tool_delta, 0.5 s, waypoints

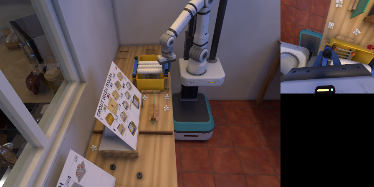R 118 795 1094, 0 100 1, -96 0 -29, 28. Base. Camera 964, -5 67 74, 100 8 0

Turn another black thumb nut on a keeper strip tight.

R500501499499501604472 B500500500
